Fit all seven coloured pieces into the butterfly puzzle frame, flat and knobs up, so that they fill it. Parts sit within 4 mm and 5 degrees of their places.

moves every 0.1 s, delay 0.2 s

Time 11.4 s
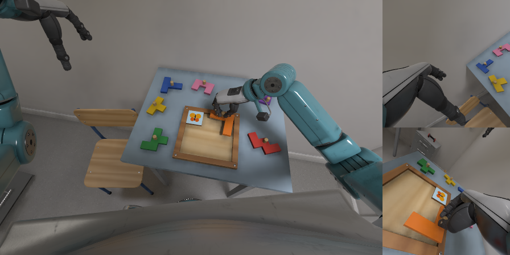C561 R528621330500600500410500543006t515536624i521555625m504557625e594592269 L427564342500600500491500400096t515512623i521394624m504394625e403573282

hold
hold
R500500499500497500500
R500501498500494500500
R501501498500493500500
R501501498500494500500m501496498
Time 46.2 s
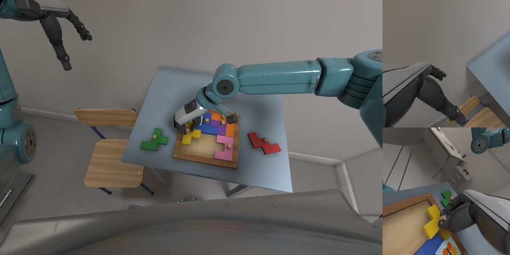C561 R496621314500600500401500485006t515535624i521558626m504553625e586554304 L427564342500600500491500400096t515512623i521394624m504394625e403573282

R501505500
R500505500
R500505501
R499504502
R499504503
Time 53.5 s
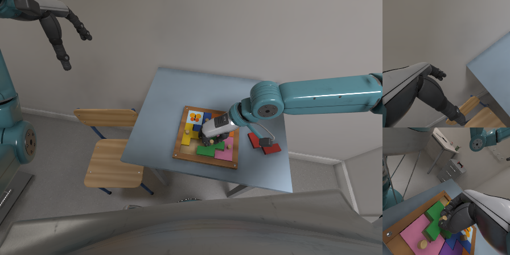C561 R516622303500600500400500500007t514535624i521558625m504556625e607552291 L427564342500600500491500400096t515512623i521394624m504394625e403573282

R500504500
R500504500
R500504500
R501503499
R502503499
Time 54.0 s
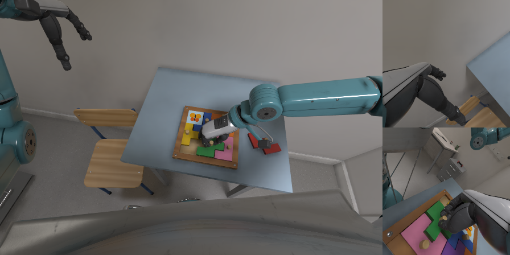C561 R516624303500600500400500501007t514535624i521558625m504556625e607553291 L427564342500600500491500400096t515512623i521394624m504394625e403573282

R503503499
R503503500
hold
hold
Ri500495499
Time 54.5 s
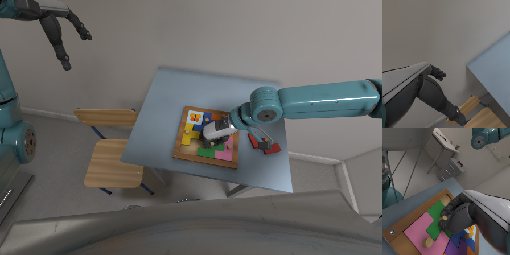C561 R517625303500600500400500501007t514535624i521558625m504556625e607553291 L427564342500600500491500400096t515512623i521394624m504394625e403573282

Rt501505499
Rt501502499i500497499
Rt500499500i500500499m500499500
R500499500i500501500m500501500
Rt500498500i500502500m500502500
Rt500497500i499502500m500503500
R500499500t500497500i499503500m500503500
R500496500t500494500i500506500m500508500
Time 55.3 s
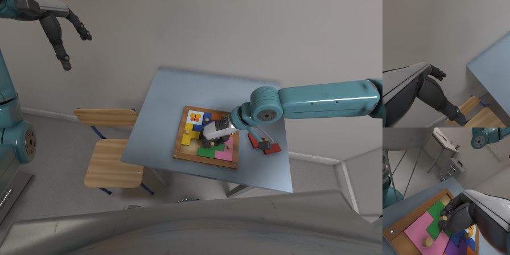C561 R517625303501600500400501501011t514533624i521560626m504558625e607553291 L427564342500600500491500400096t515512623i521394624m504394625e403573282

R500493500t501495500
R505487500500502500500
R513477501500506500500
R529477503500514500500
R547488505500522500500
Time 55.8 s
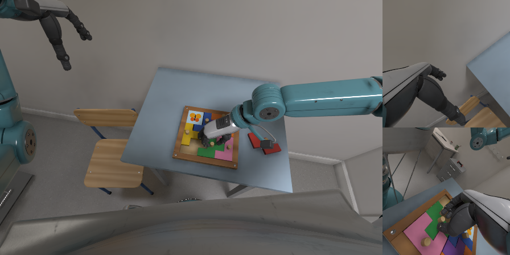C561 R520619303500600500400500505024t515528624i521566626m504566625e611550288 L427564342500600500491500400096t515512623i521394624m504394625e404573282

R560500506500528500500
R565510507500531500500m501500500
R564512507500531500500
R560508506500529500500
R547504505500523500500
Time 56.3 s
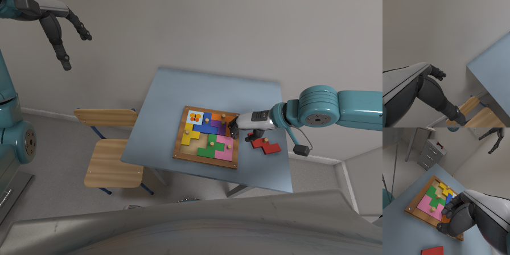C561 R547618305500600500412500548024t515527624i521566626m504566625e629543261 L427564342500600500491500400096t515512623i521394624m504394625e403573282

R529502503500514500500
R514501501500506499500
R505500501
hold
R500500500500500500500
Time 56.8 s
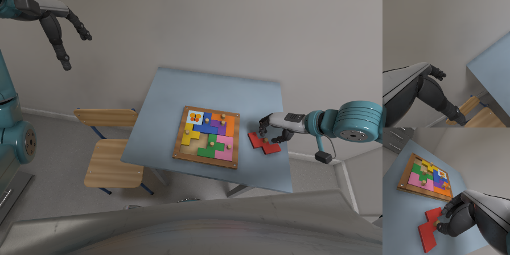C561 R565620307500600500430500571024t515527624i521566626m504566625e632539249 L427564342500600500491500400096t515512623i521394624m504394625e403573282

hold
R500501500
R500504500
R499510500
R499517500
R500518500t500504501i500494500m500495500
R500512500
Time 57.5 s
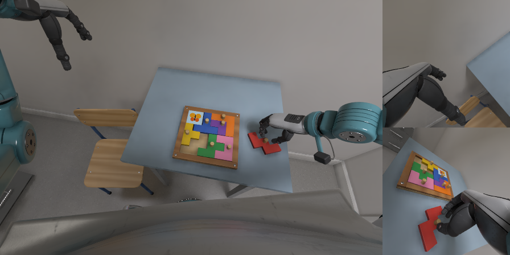C561 R565623307500600500430500571024t515527624i521566626m504566625e632541251 L427564342500600500491500400096t515512623i521394624m504394625e403573282

R500506500t500504500i500494500m500495500
Rt500506500i500494500m500495500
Rt500506500i500494500m500495500
R500500500i500494500m500495500
Rt500500499i500499500m500495500
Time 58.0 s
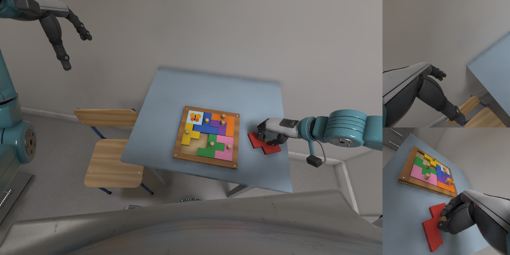C561 R565627307500600500430500571011t515533625i521558626m504559626e632542253 L427564342500600500491500400096t515512623i521394624m504394625e403573282

Ri500499499m500495500
Rt501505499i500495499m500499500
Rt501510498i499493498m500500499
hold
Rt501508498m500499499
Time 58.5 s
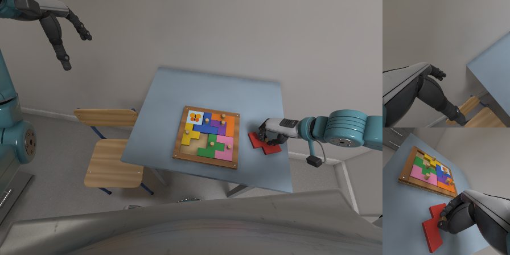C561 R565627307500600500430500571008t515533625i522556626m504555626e632542253 L427564342500600500491500400096t515512623i521394624m504394625e403573282

Rm500498499
R500498500
R500494500
R499484501i500494498
R498472501500499500500t501508498
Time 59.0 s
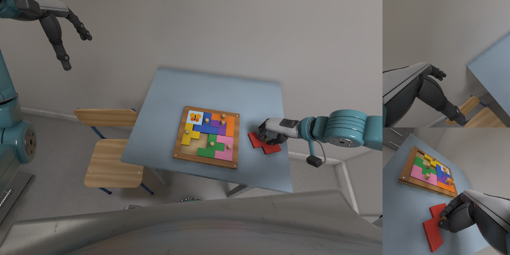C561 R565626307500600500430500571007t515534625i521556626m504556625e632542252 L427564342500600500491500400096t515512623i521394624m504394625e403573282

R489465499500494500500
R475466498500487500500
R459475499499478500500t501508498i499494498
R446487499499471500500i499493498e484511549
R438496498500467500500t501509498e474511562
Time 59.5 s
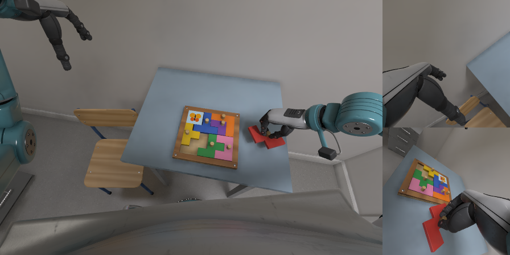C561 R555611307500600500418500557006t515535625i522556626m504556625e631540255 L427564342500600500491500400096t515512623i521394624m504394625e403573282

R436499498500465500500m500497499e465510566
R435501498500465500500
R435502498500466501500
R439506498500468501500
R446514498500471500500
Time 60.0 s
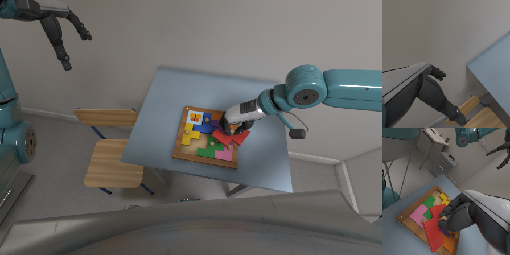C561 R520610306501600500400501496006t514535625i521555626m504556626e611547289 L427564342500600500491500400096t515512623i521394624m504394625e403573282

R460519498500478500500
R477522498500488501500e472512512
R491518499501495501500
R498511500
R500506501
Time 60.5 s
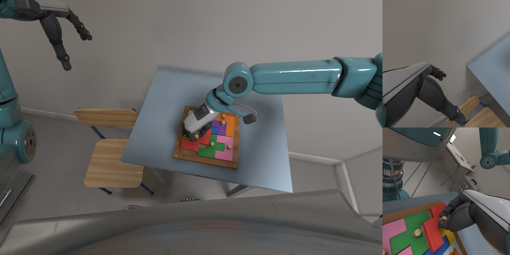C561 R502620306501600500407500463006t514535625i521555626m504556626e591554302 L427564342500600500491500400096t515512623i521394624m504394625e403573282

hold
hold
hold
R500500499
R500501498
R500503498500499500500
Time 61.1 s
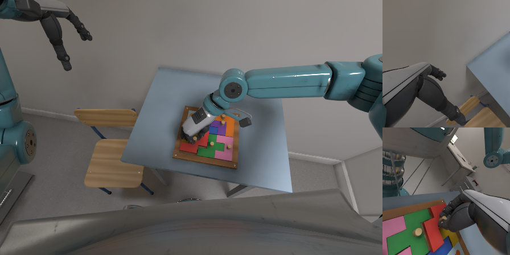C561 R502621306500600500407500463006t514535625i521555626m504556626e590555302 L427564342500600500491500400096t515512623i521394624m504394625e403573282

R500503499
R500503500
R500504500
R500504500
R500504500
